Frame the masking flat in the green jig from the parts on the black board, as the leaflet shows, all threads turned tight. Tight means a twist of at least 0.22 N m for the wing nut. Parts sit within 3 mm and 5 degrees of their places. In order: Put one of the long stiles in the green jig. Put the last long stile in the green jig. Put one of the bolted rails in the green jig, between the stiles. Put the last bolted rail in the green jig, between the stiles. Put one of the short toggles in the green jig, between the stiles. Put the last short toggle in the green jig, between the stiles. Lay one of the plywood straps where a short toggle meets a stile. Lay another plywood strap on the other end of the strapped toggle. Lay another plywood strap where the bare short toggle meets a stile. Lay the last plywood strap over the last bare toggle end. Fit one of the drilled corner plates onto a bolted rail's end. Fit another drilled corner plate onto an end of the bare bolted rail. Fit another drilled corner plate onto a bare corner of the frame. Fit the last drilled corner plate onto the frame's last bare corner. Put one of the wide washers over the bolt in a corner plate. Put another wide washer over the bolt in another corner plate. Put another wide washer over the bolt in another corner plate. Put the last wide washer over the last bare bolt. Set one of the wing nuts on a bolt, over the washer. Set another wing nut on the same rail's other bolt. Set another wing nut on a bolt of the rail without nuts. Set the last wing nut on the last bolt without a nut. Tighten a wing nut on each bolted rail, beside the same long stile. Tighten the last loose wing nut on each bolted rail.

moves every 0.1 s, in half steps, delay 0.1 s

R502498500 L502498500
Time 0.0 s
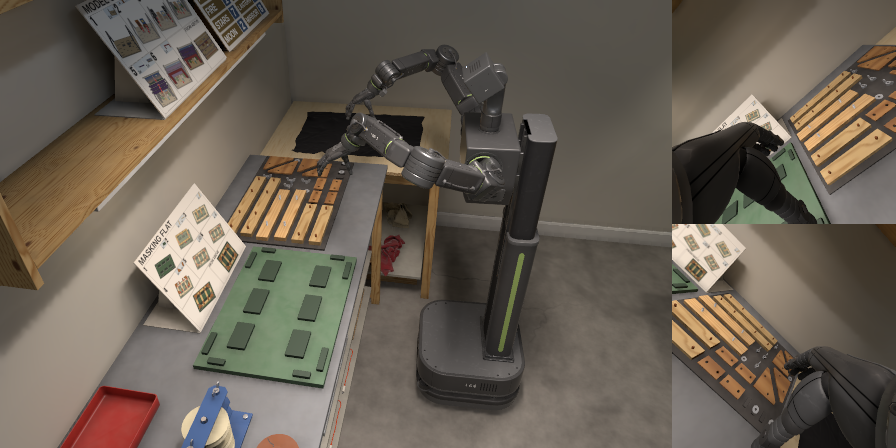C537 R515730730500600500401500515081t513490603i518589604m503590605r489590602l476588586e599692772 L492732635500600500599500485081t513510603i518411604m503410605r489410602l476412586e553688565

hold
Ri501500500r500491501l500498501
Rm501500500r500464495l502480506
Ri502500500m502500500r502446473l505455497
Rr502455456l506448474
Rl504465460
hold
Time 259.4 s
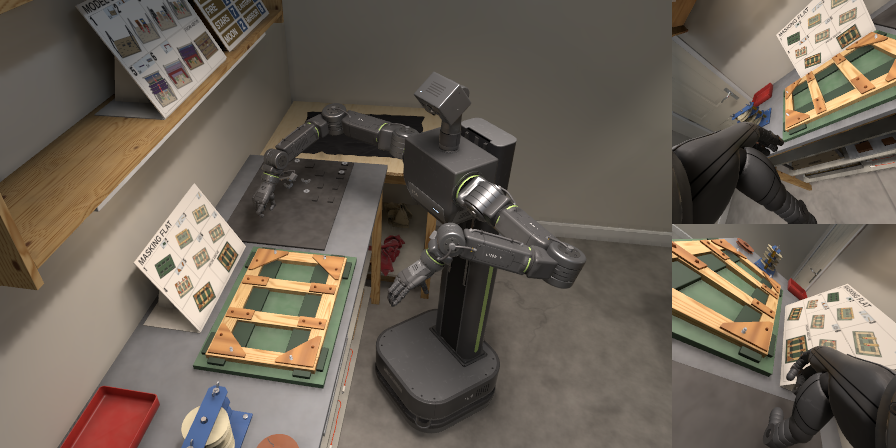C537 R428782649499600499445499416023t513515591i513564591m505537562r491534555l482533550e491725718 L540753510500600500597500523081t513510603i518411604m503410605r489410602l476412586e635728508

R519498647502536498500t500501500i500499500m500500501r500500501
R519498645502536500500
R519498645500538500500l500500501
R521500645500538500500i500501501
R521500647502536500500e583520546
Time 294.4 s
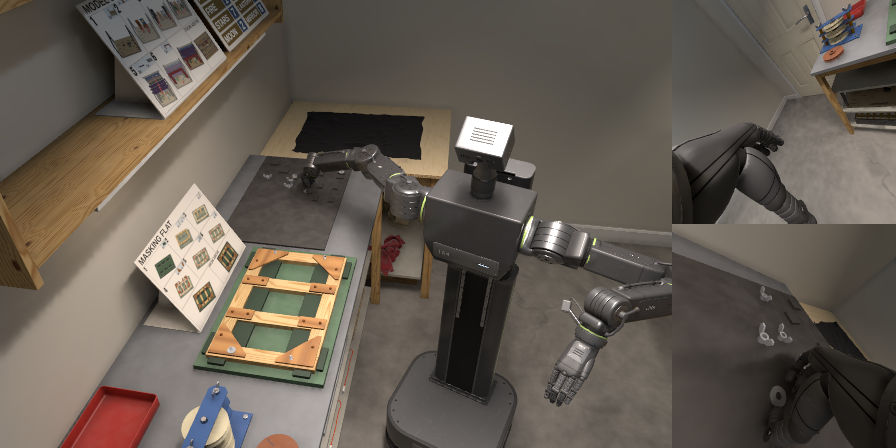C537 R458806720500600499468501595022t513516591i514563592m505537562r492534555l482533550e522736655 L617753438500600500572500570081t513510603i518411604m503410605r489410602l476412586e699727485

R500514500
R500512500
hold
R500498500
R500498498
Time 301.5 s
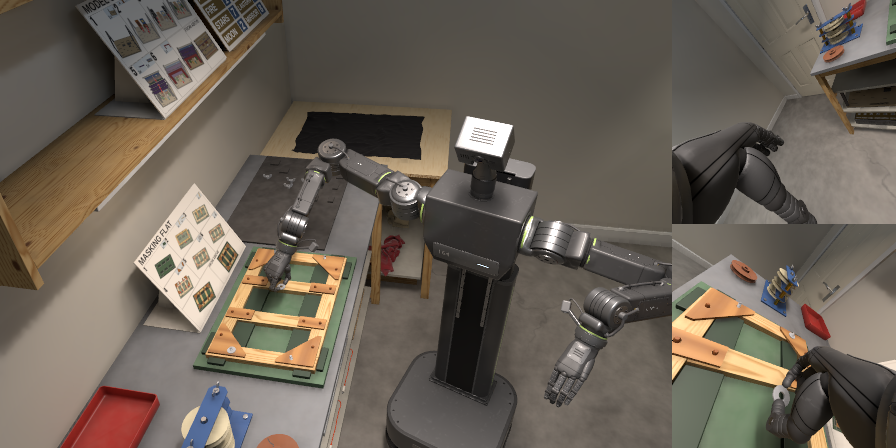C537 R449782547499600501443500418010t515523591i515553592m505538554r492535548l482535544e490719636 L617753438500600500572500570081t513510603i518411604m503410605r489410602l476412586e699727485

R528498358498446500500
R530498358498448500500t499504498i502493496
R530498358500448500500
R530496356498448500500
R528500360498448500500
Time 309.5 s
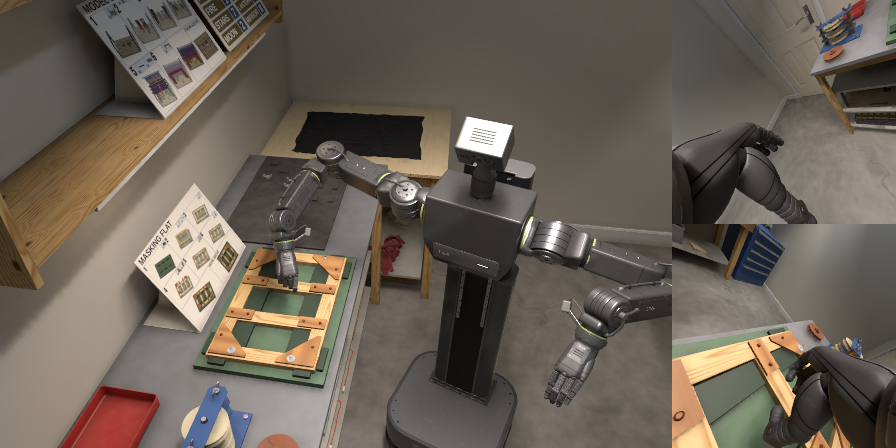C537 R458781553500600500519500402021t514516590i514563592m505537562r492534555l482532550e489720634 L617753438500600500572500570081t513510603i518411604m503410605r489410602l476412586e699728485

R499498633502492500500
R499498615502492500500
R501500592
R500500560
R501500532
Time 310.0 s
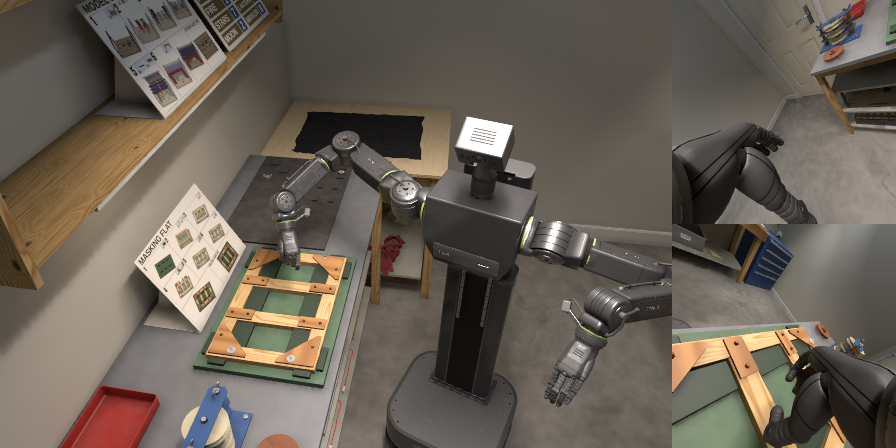C537 R458781576499600500524500403021t514516590i514563592m505537562r492534555l482532550e502717645 L617753438500600500572500570081t513510603i518411604m503410605r489410602l476412586e699727485

hold
hold
hold
B499499499
B495495494
B489488486
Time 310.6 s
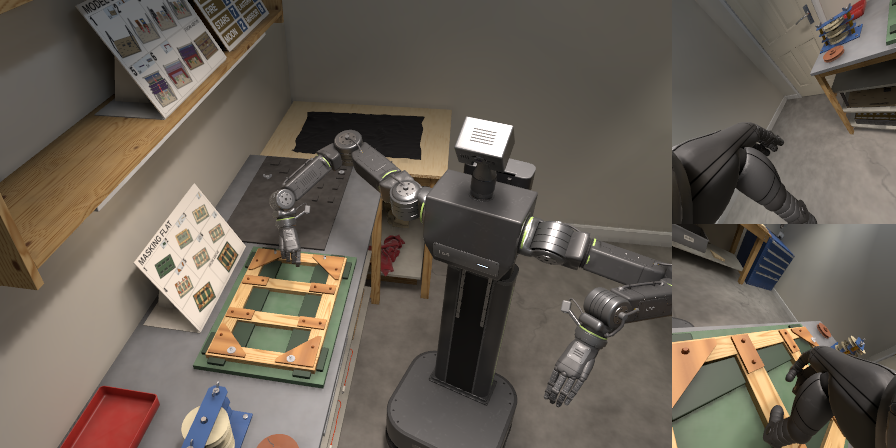C537 R458781579500600501524501403021t514516590i514563592m505537562r492534555l482532550e504717647 L616753438500600500572500570081t513510603i518411604m503410605r489410602l476412586e699727485

B481480477
R497502510 B474473469
R497502510498500498500 B467467462
B462462455
B457458450
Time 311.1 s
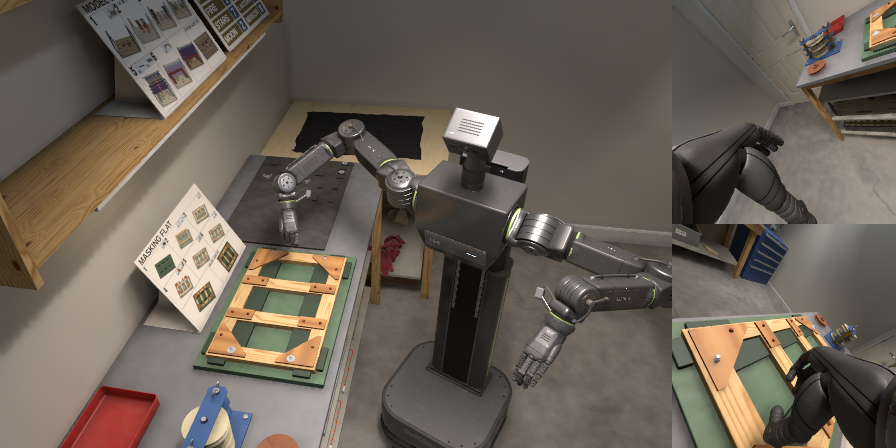C537 R456781607500600501515501401021t514516590i514563592m505537562r492534555l482532550e508717671 L600753452500600500578500563081t513510603i518411604m503410605r489410602l476412586e687728492

B454455446
B451453443
B450452442
B451452443
B453454445
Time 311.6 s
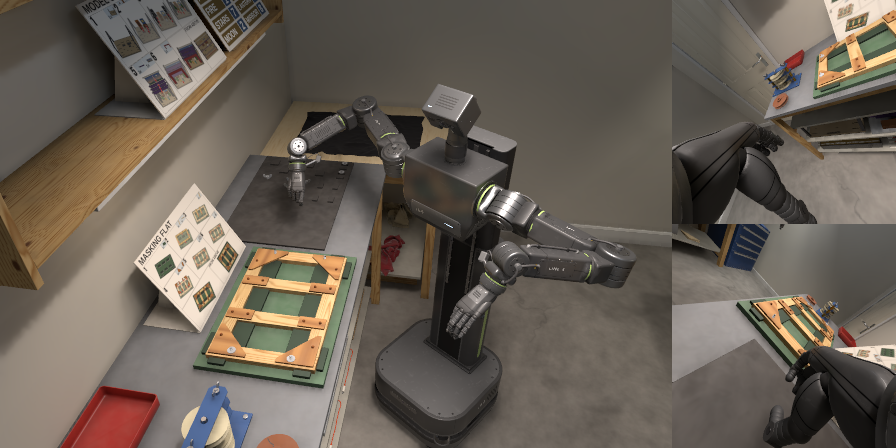C537 R459781669501600500495500400021t514516590i514563592m505537562r492534555l482532550e523717721 L570753488500600500589500546081t513510603i518411604m503410605r489410602l476412586e663728510

B456457448
B460460452
B465465458
B471471466
B478478474
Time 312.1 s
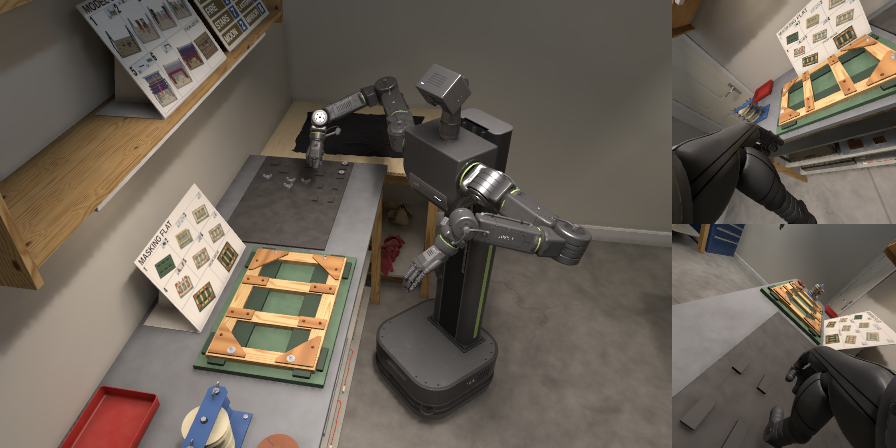C537 R474781725500600500477500403021t514516590i514563592m505537562r492534555l482532550e545717763 L549753526500600500596500529081t513510603i518411604m503410605r489410602l476412586e645728530

B485485482
B493492491
hold
hold
hold
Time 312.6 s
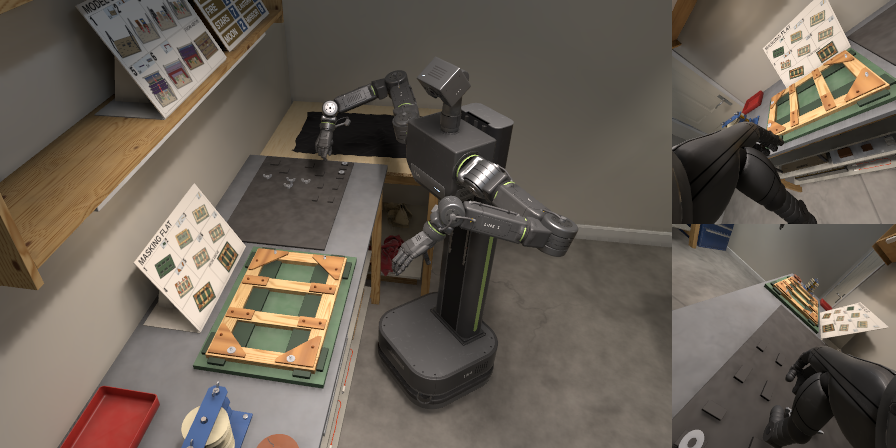C537 R481781741500600500471500404021t514516590i514563592m505537562r492534555l482532550e554717775 L545753539500600500597500523081t513510603i518411604m503410605r489410602l476412586e640728537

hold
hold
R512500517
R522500534500498500500
R536500563500494500500
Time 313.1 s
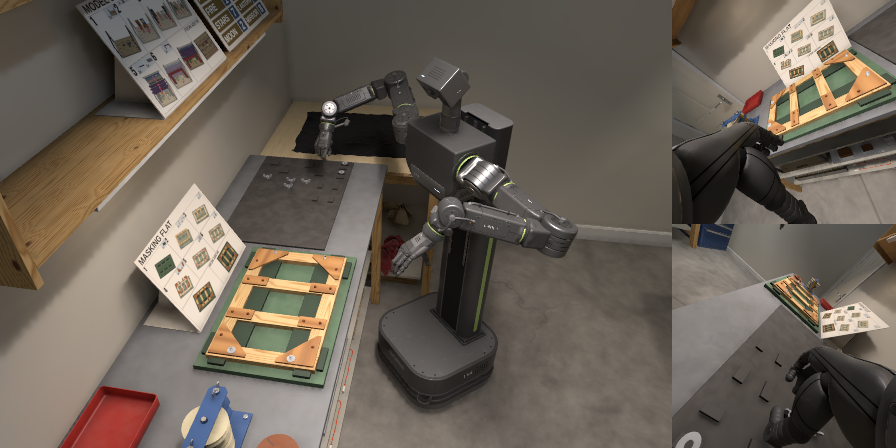C537 R481781741500600500472500404021t514516590i514563592m505537562r492534555l482532550e554717775 L545753538500600500597500523081t513510603i518411604m503410605r489410602l476412586e640727537

R551500585500492500500
R563502604500490500500
R568506612500490502500
R565526608500490500500
R558548597500492500500e514500499
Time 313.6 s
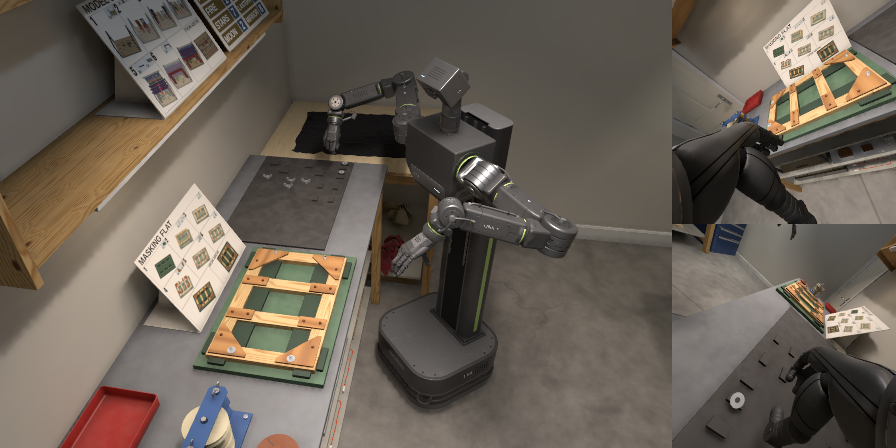C537 R490782758500600500476500403021t514516590i514563592m505537562r492534555l482532550e563718775 L545753538500600500597500523081t513510603i518411604m503410605r489410602l476412586e640727537

R541574568e494502501
R524588540
R510580517
R503560506
R502534502
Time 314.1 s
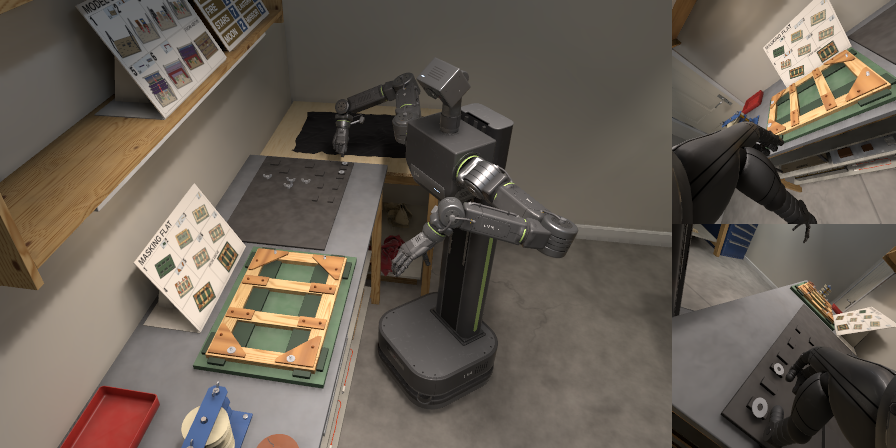C537 R498795771500600499480499402021t514516590i514563592m505537562r492534555l482532550e563720775 L545753538500600500597500523081t513510603i518411604m503410605r489410602l476412586e640727537

hold
hold
hold
hold
hold
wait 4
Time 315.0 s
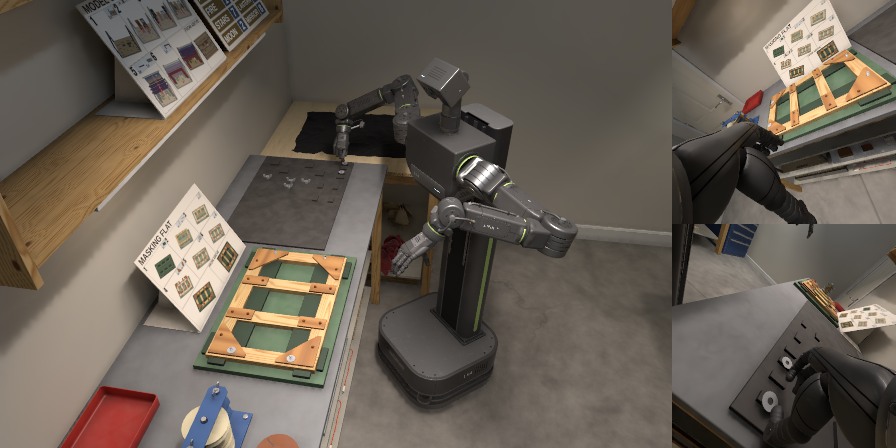C537 R498800771500600500480500402021t514516590i514563592m505537562r492534555l482532550e562722776 L545753538500600500597500523081t513510603i518411604m503410605r489410602l476412586e640727537

hold
R502514502
R502526504502500500500
R502534504
R502534504
hold
R502512500
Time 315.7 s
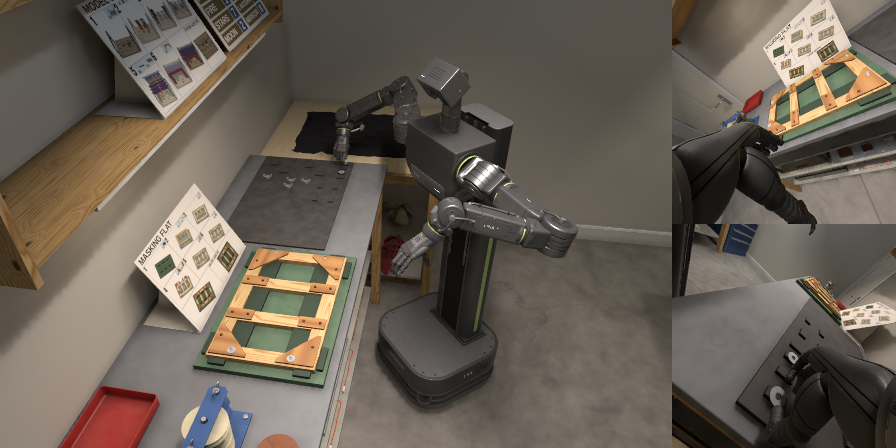C537 R498804772500600500480500402021t514516590i514563592m505537562r492534555l482532550e561724776 L545753538500600500597500523081t513510603i518411604m503410605r489410602l476412586e640727537

hold
hold
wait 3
Rt501505500i501495500
hold
Ri500495500
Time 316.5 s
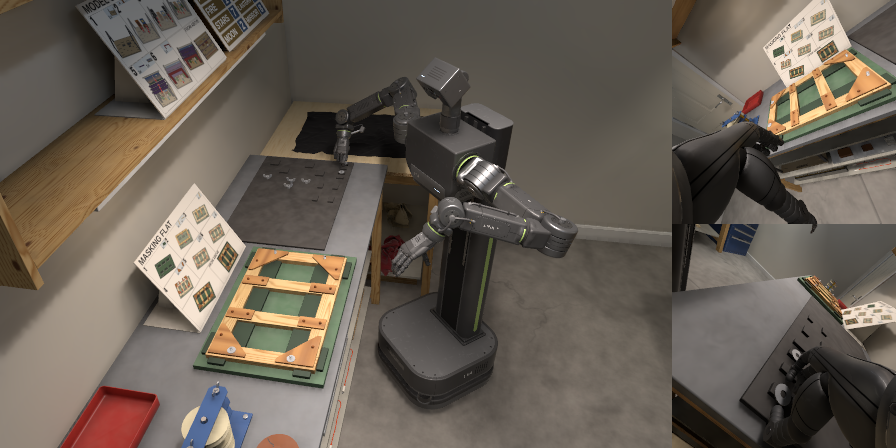C537 R499806772500600500480500402020t514517591i514562592m505537562r492534555l482532550e560724776 L545753538500600500597500523081t513510603i518411604m503410605r489410602l476412586e640727537

Ri500495500
Rt500501500i501495500
Rt500501500i501495500
Rt500503500i501495500
Rt500501500i500499500
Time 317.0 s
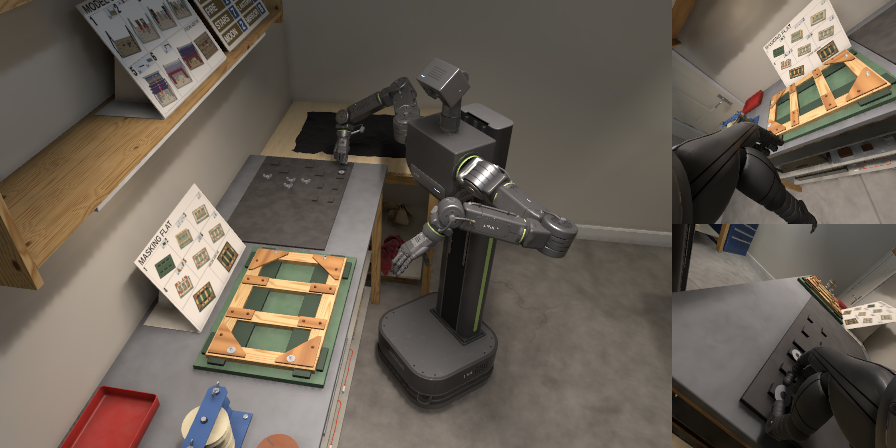C537 R499806772500600500480500402011t515521591i515554592m505537562r492534555l482532550e560724776 L545753538500600500597500523081t513510603i518411604m503410605r489410602l476412586e640727537

Rt500502499i500498499
Rt500503498i500496497m500500497r500500498l500500498
hold
Rt500504499i501495498r500500497l501500498
Rm500500497l501501498
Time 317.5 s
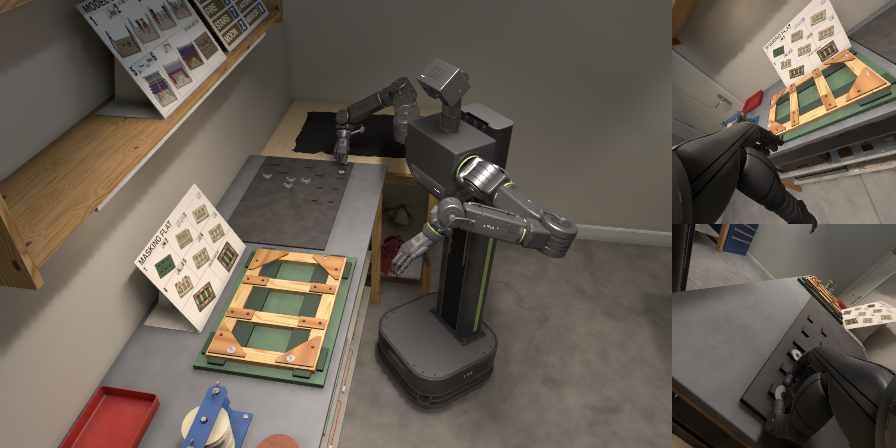C537 R499806772500600500480500402010t515523590i515553591m505537560r492534554l482532548e560724776 L545753538500600500597500523081t513510603i518411604m503410605r489410602l476412586e640727537

Rr500500498
Rt500504498m500500497r500500498l500500498
hold
Rm500500498r500500498l500500498
hold
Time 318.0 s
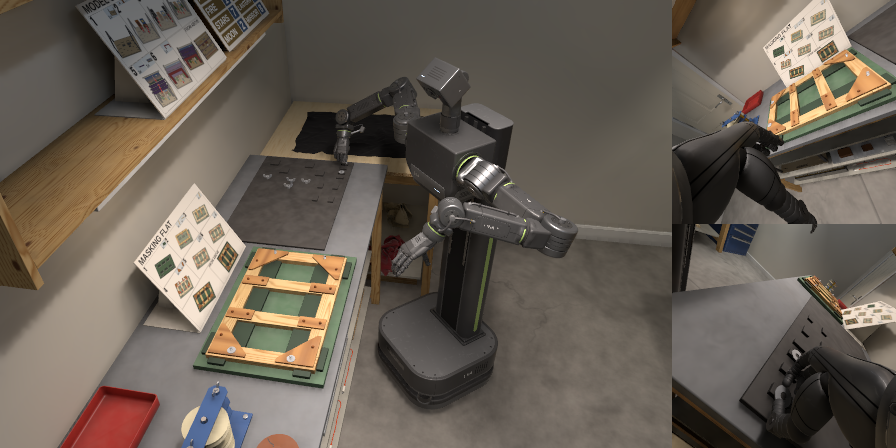C537 R499806772500600500480500402009t515523591i515553592m505537556r492534551l483533546e560724776 L545753538500600500597500523081t513510603i518411604m503410605r489410602l476412586e640727537

hold
hold
Rm500500499r499501499l500501500
R500500498
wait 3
R500492500
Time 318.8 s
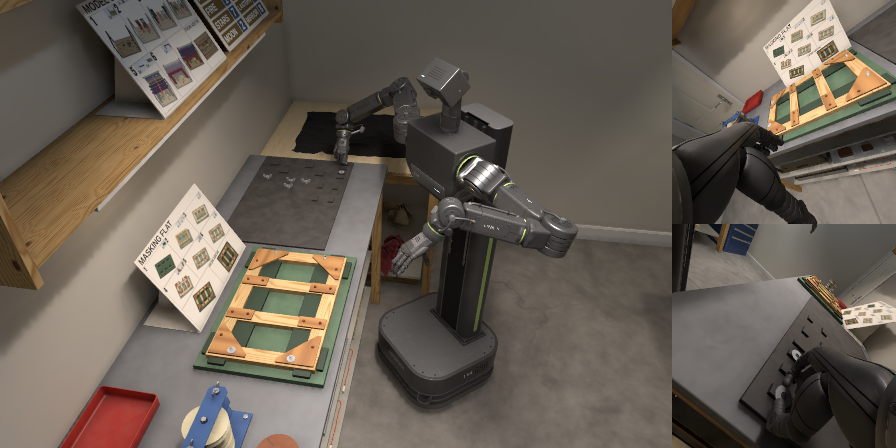C537 R499806772500600501480500402009t515524591i515553592m505537554r491534549l482534544e560724776 L545753538500600500597500523081t513510603i518411604m503410605r489410602l476412586e640727537

R500484500
R502470500
R502456500
R502428500
R499404494
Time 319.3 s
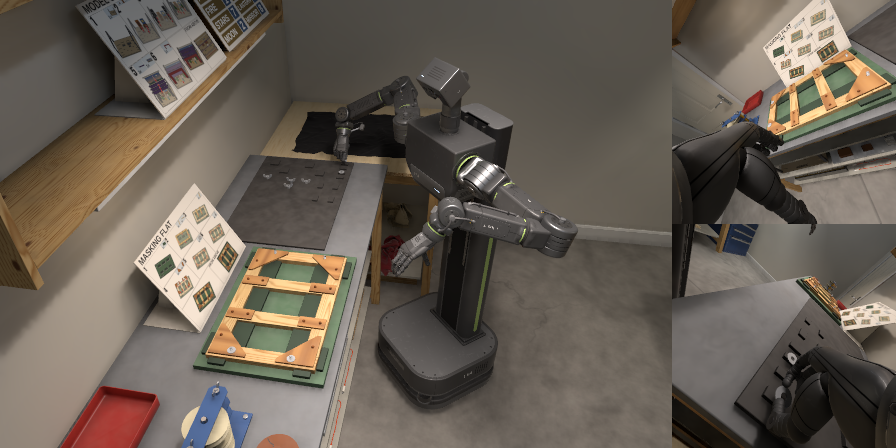C537 R498802772500600501480501402008t515524591i515552592m505537554r491534549l482534544e561723776 L545753538500600500597500523081t513510603i518411604m503410605r489410602l476412586e640727537

R490396465
R481404432498502500500
R472432398498504500500
R465462375498506500500
R462484363498506500500
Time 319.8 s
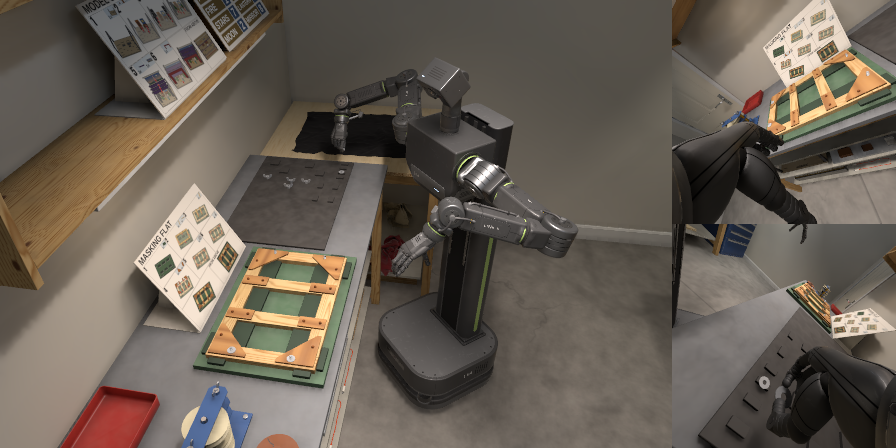C537 R496784763500600501479501402008t515524591i515552592m505537554r491534549l482534544e566715774 L545753538500600500597500523081t513510603i518411604m503410605r489410602l476412586e640727537

R462494359498506500500
R462496357498506500500
R461498355498506500500
R461500355498506502500
R459500355498506502500
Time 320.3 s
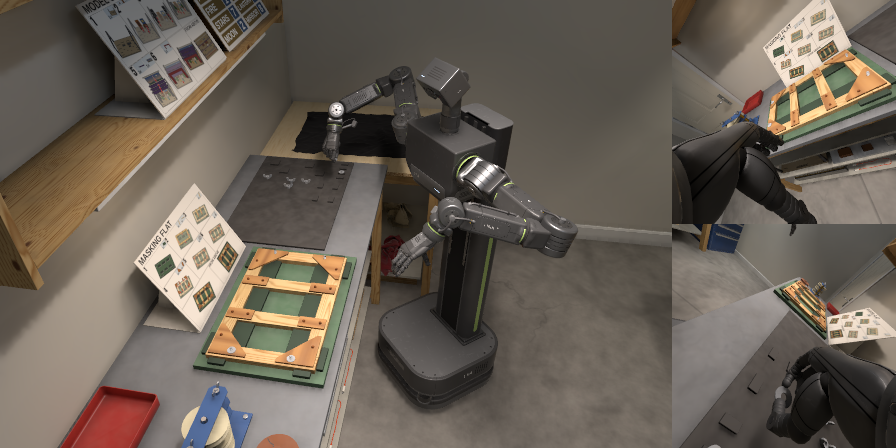C537 R488782735500600501475501403008t515524591i515552592m505537554r491534549l482534544e558712775 L545753538500600500597500523081t513510603i518411604m503410605r489410602l476412586e640727537

R461500355498508502500
R461500355
R461498355496508502500
R463498355
R471498352496506502500
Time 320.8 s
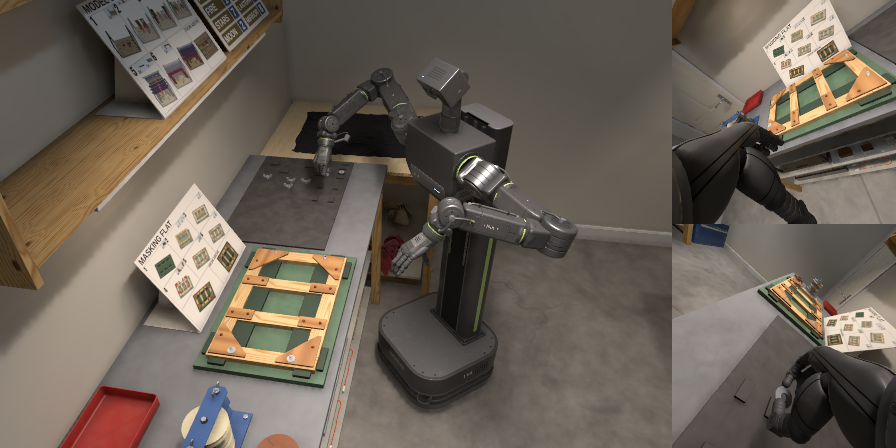C537 R479782707500600502471502404008t515524591i515552592m505537554r491534549l482534544e538714772 L545753538500600500597500523081t513510603i518411604m503410605r489410602l476412586e640727537

R481498351498506502500
R493498350498508500500
R501498349498508502500
R507498351498508502500
R509498350498508502500
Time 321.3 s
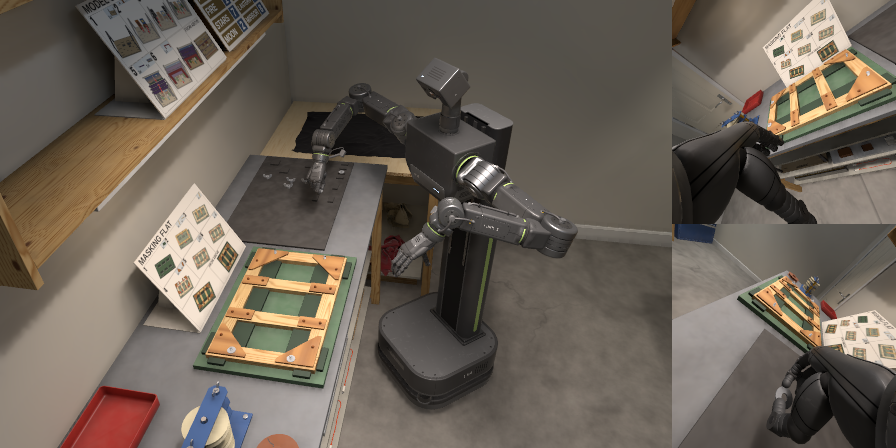C537 R475782677501600501467502406008t515524590i515552591m505537554r491534549l482534544e515727764 L544753538500600500597500523081t513510603i518411604m503410605r489410602l476412586e640728537

R511498350498508502500
R511496350
R511496350498506502500t500504499i500495499r500501499l500501499
R513498350498506502500e426554359
R513498350498508502500t500502500i500498500
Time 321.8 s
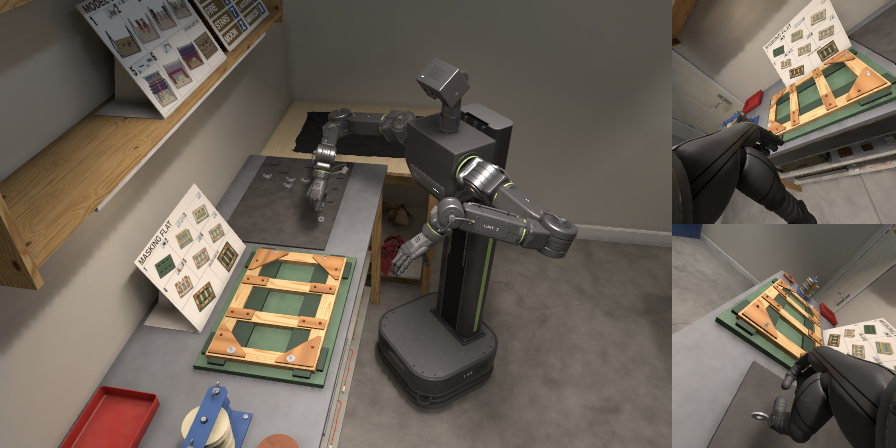C537 R476782647500600501462501407004t515526589i516548590m505537554r491535549l482534544e495743742 L544753538500600500597500523081t513510603i518411604m503410605r489410602l476412586e640728537

R511498372t500502501i500498501m500500508r500499507l500498506
R510498419t500503501i500497501
R506498461t500504501i500497501m500500507
Rt500504500i500497500
Rt500504500
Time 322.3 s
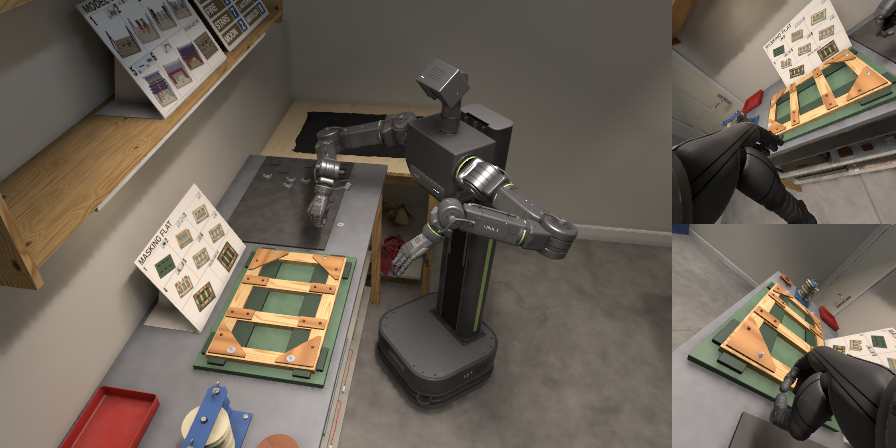C537 R478782624500600501459501409000t515530590i516545591m505537561r491534555l482533549e486749720 L545753538500600500597500523081t513510603i518411604m503410605r489410602l476412586e640728537

Rt500504500i500498500
Rt500504500
Rt500500499
Rt501502498i501496498m500500499r500500499l501500499
Rm500500498r500500498l501500498
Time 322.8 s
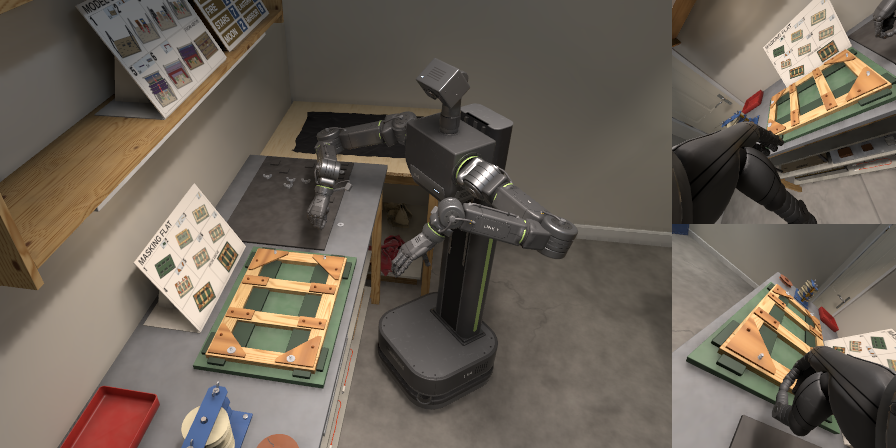C537 R478782624500600501459500409000t515533590i516543592m505537562r491534555l482533550e486749720 L545753538500600500597500523081t513510603i518411604m503410605r489410602l476412586e640728537

Rm500500497
Rt500503499m500500497r500500498l500500498
R503498506500498500500t500502499i500498498r500500498
R508498519500490500500t499497500i499504500m499500500r500500499l500501500
R516498541500480500500t499489501i498514501m500500502r500500502l500500501
R527498572500464498500t499484500i498519500m500501503r500500502l500500502
R536500597500450498500t499486501i498516500m500500502
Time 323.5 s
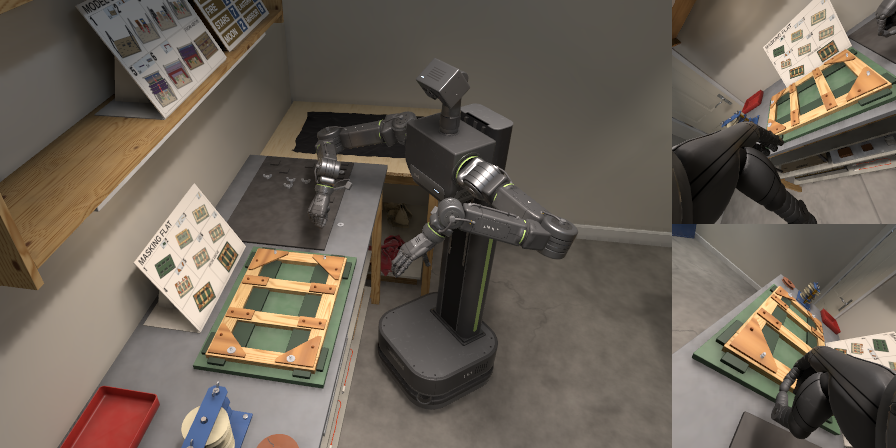C537 R479782626499600501463500407000t514531590i516546592m505537559r492534552l482533547e487749722 L545753538500600500597500523081t513510603i518411604m503410605r489410602l476412586e640728537

R544498616500440498500t500491501m500500502r500500502
R547498626498434500500t500496500l500500501
R549502628500432498500
R549512624500434498500
R541542606500444498500
